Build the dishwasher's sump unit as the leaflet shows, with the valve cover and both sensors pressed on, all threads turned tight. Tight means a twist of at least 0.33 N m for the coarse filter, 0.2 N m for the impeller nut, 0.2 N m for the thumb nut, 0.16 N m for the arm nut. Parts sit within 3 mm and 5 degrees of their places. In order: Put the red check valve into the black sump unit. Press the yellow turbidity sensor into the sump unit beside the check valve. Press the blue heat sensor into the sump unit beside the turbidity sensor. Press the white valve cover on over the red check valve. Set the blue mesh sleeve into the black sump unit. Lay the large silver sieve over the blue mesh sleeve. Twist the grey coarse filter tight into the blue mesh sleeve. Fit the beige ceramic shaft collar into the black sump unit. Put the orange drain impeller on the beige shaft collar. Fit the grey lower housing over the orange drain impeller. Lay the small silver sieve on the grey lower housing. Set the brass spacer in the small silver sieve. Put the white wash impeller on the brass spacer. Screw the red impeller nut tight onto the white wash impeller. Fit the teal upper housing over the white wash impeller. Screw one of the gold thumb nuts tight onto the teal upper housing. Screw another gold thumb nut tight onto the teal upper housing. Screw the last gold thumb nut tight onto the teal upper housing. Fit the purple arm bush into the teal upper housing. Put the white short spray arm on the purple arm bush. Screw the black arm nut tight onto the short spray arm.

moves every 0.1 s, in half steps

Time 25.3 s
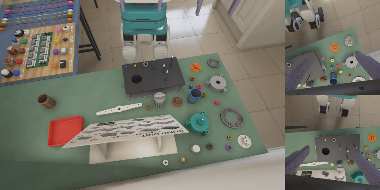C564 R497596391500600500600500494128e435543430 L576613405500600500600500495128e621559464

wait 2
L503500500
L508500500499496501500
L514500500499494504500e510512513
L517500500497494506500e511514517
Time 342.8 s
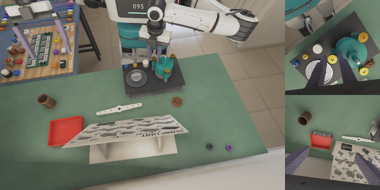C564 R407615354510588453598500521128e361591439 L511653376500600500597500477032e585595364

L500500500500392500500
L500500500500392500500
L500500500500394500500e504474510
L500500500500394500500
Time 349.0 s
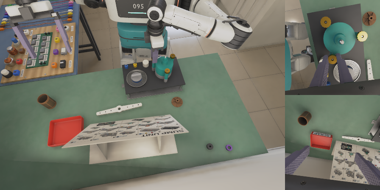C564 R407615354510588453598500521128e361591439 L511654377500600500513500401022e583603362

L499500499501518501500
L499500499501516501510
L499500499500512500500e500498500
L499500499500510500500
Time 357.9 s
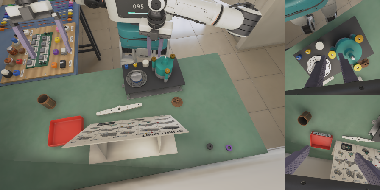C564 R407615354510588453598500521128e361591439 L511641376500600500597500476035e584591365

L528416483499494499500e528444531
L553438471499490499500e552454544
L572484462497486500500e573494543
L582528455497482500503e582532537
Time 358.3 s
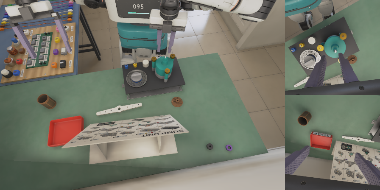C564 R407615354510588453598500521128e361591439 L524633370500600498599500484035e594584373

L585550453497482500500e579548537
L582554453497482500500e570548540
L582556455496482499500
L584556454496484499500
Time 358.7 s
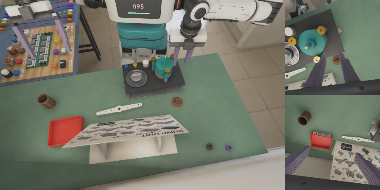C564 R407615354510588453598500521128e361591439 L542645359500600497600500498038e610594382

L584556454496484499500
L582554455496482499500
L582554455496482499500
L581554454496482499500
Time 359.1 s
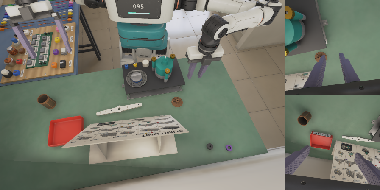C564 R407615354510588453598500521128e361591439 L560657349500600494599500511038e621604392

L577552455496484499503
L571546461496486499500
L555536471496488499500
L538524479496492499500
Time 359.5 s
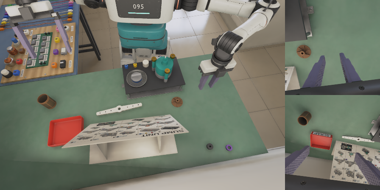C564 R407615354510588453598500521128e361591439 L574666342501600492598500521041e625608400

L520512489
hold
hold
hold
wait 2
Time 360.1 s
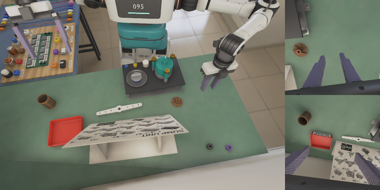C564 R407615354510588453598500521128e361591439 L576667341502600491598500522041e626609401

B500500495
B500500482
R499500501 L499500499 B500500464
B500500449
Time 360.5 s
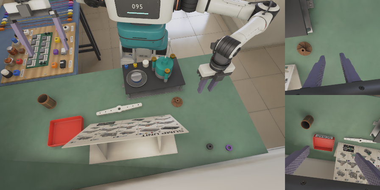C564 R402615359507588453599500515128e361591446 L570667337501600491599500516041e623609394

L497500500 B500500441
R499500501 L497500500 B500500441
B500500447
B500500461
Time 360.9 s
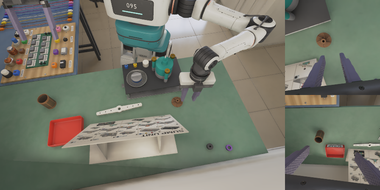C564 R387615378499588452600500498128e362592471 L548667326500600491600500499041e610609372

R501500499 L503500500 B500500480
hold
R503500497 L503500500
hold
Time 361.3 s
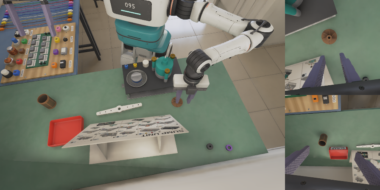C564 R385615381497588452600500494128e362591475 L544667324500600491600500495041e608609369

L500500500
hold
hold
L516504485500496500500
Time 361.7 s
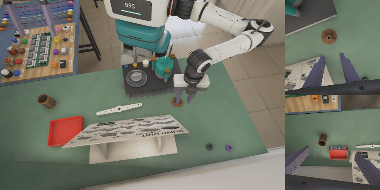C564 R385615381497588452600500494128e362591475 L544667324500600491600500496041e608609369

L534510469497492500500
L550514454497488500500
L563516441497484500500
L571520433497482500500
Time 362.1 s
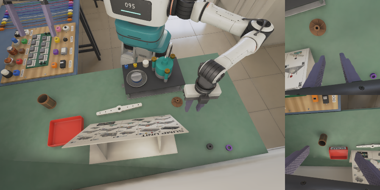C564 R385615381497588452600500494128e362591475 L556670312500599489600500506041e610610371

L575522431496482499503
L575520431496482499500
L575520431496480499500
L574520430493480499500
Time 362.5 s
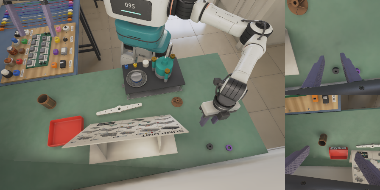C564 R385615381497588452600500494128e362591475 L573675297502599487598500520044e610611371

L574520430494482497500
L576520428496482499500
L574520430496482499500e476500473
L570520434494482497500e472500469
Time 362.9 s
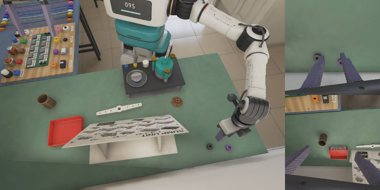C564 R385615381497588452600500494128e362591475 L589680282505599486594500534044e605612366

L561516440494484497500e468502467
L547512454496488499500
L533508468496492499500
L516504482
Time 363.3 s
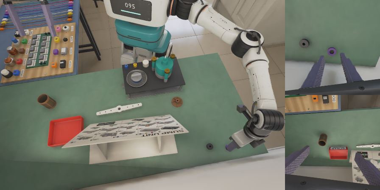C564 R385615381497588452600500494128e362591475 L599682274507598484591500541044e599613360

hold
hold
hold
L500520500
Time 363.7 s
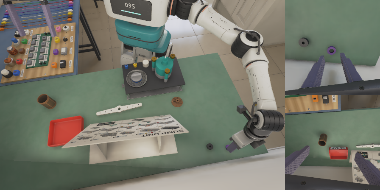C564 R385615381497588452600500494128e362591475 L598683273507598483591500541044e598613359

L499542499
L499550499500498500500
L499542499
L499524499500500500500
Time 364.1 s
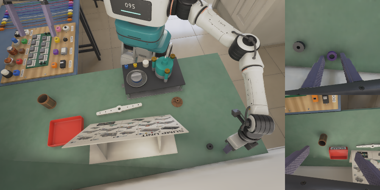C564 R385615381497588452600500494128e362591475 L598692273508598484591500542044e597616359

hold
hold
L501500501500500500471
hold
hold
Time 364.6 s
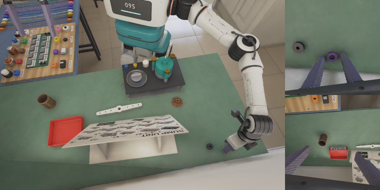C564 R385615381497588452600500494128e362591475 L598693273507598484591500542044e597617358

hold
hold
hold
hold
hold
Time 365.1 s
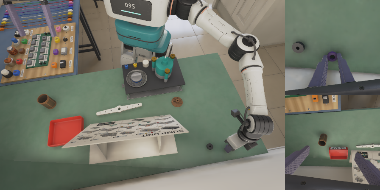C564 R385615381497588452600500494128e362591475 L598693273507598484591500542026e597617358

L487490515500494500500
L473478535500486500500
L460466553500480500500
L451460565501476501500
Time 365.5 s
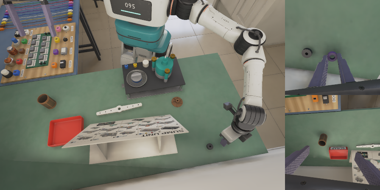C564 R385615381497588452600500494128e362591475 L592687282510598484585500552026e603615364

L447456572501472501500
L444452577501470501500
L443452579503470500500
L441452577503470500500
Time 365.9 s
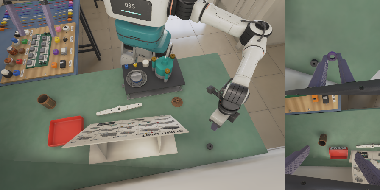C564 R385615381497588452600500494128e362591475 L580677298513598486572500569026e610612371

L441452577501470501500
L443452579501470501500
L441452577504470501500
L441452577504470501500
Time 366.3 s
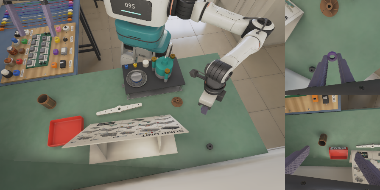C564 R385615381497588452600500494128e362591475 L567666315515598490554500584026e611611373

L440454579501470501500e493484493
L440454579501470501500
L440452579503470500500
L441452577503470500500
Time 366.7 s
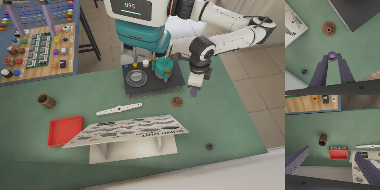C564 R385615381497588452600500494128e362591475 L555656332517598493534501594026e609607371

L440452579503470500500
L440452579504470501500e468464470
L439452577503472503500e463446474
L439450577501472501500e462432478
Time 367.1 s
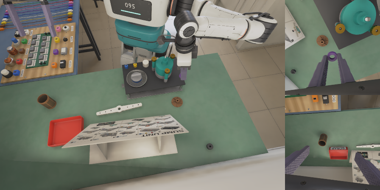C564 R385615381497588452600500494128e362591475 L542646349518598497513501599026e603600365

L440450579503470500500e456420484
L440452579503470500500e456420490
L443460576501470501500e452432491
L446470570503474503500e453448490
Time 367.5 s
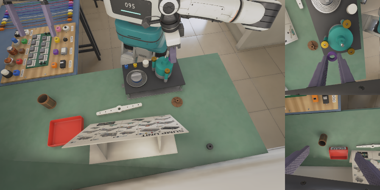C564 R385615381497588452600500494128e362591475 L530637366518598500491501600026e593584362

L459492552504480501500e463468491
L474510531503488500500
L489510514
hold
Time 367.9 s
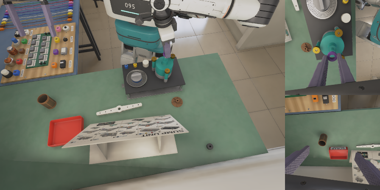C564 R385615381497588452600500494128e362591475 L526637372518598503483500599026e587579360

L499500501501500501500
hold
hold
L500504500
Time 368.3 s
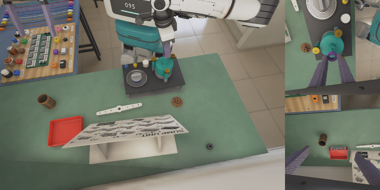C564 R385615381497588452600500494128e362591475 L525638372518598503483500599026e588579360

L499508501
L499510501
L500510500
L500510500
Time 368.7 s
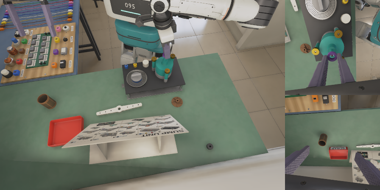C564 R385615381497588452600500494128e362591475 L525640372518598503483500599026e587580360

L500512500
L500512500
L500510500
L500510500
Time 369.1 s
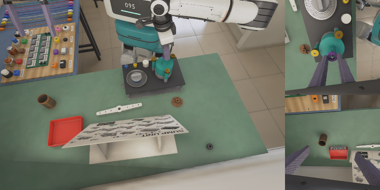C564 R385615381497588452600500494128e362591475 L525642372518598503483500599026e587581359

L501508499
L500504497
hold
L500500500
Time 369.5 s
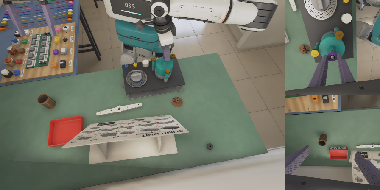C564 R385615381497588452600500494128e362591475 L526643372518598504483499599026e588582359

L501502501
L500502503
L497500503
L496500501
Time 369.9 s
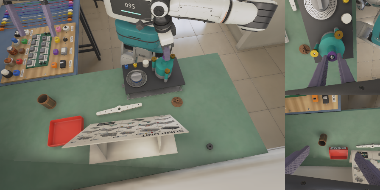C564 R385615381497588452600500494128e362591475 L526643372518598503483500599026e588582359

L496500499
L496502499
L499506499
L499510499
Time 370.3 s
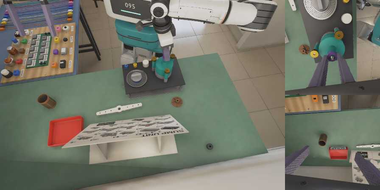C564 R385615381497588452600500494128e362591475 L525644372518598503483500599026e587582359

L500512500
L500512500
L500510500
L499510501
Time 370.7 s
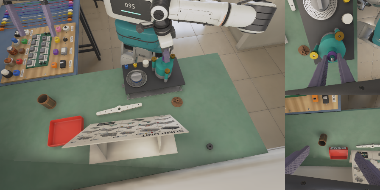C564 R385615381497588452600500494128e362591475 L525646372518598503483500599026e588583359

L499512501
L499512499
L499508499
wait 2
L500500500
hold
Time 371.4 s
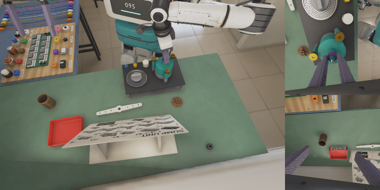C564 R385615381497588452600500494128e362591475 L525648372518598503483500599026e587584358

hold
hold
L500500500500500500512
hold
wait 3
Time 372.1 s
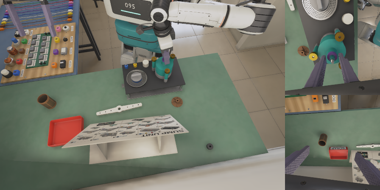C564 R385615381497588452600500494128e362591475 L525648372518598503483500599038e588584358

hold
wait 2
L499482499
L497460497
L486440489499500501500
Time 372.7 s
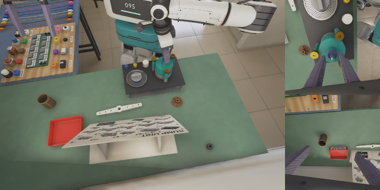C564 R385615381497588452600500494128e362591475 L525644372518598503483500599038e587582359

L470436479500498503504
L448464461499498504500
L433504446499498504506e449490477
L427532440500498506500
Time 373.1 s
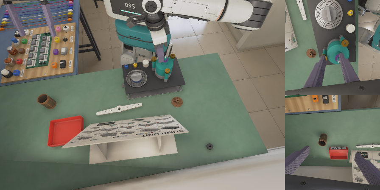C564 R385615381497588452600500494128e362591475 L515636364515599503482500598038e579578356

L427544443499500507508
L428550444496500507500
L428552444496498507503
L427552443497498508500
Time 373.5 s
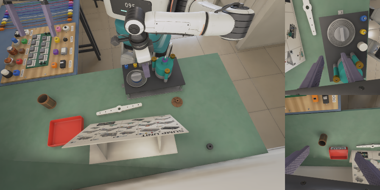C564 R385615381497588452600500494128e362591475 L499646352511599502481500598049e567582350

L428550441499498507500
L428550444499498507500e444522483
L428550444497498508504e445520487
L427550443496500507500
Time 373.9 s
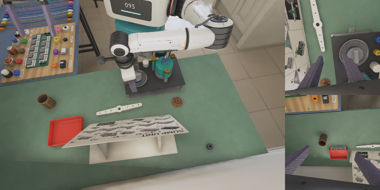C564 R385615381497588452600500494128e362591475 L483657339506600502480499598053e554587346

L428552444496500507500
L433558446497498508500
L438564449497498508503
L451570461
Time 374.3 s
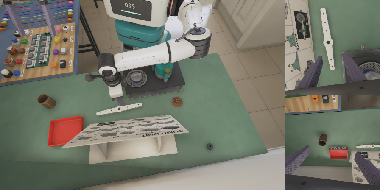C564 R385615381497588452600500494128e362591475 L469669328502600501479499598056e541595344

L465572473
L482560484497500503500
L493544496
L499524499
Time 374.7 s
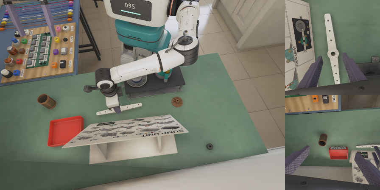C564 R385615381497588452600500494128e362591475 L464682324500600500479500598056e535603343

hold
hold
hold
L500520503
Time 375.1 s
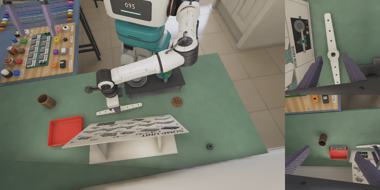C564 R385615381497588452600500494128e362591475 L464683324500600500479500598056e535603343

L499542504
L500550503
L500540500
L501524501
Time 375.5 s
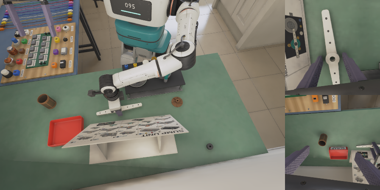C564 R385615381497588452600500494128e362591475 L464693325500600500479500598056e535608343

hold
hold
L500500500500500500469
hold
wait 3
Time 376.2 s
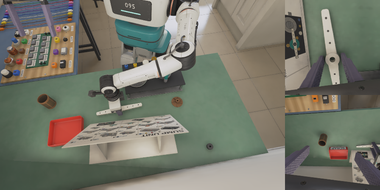C564 R385615381497588452600500494128e362591475 L464693325500600500479500598038e535608343

hold
hold
hold
L500476500
L500450500
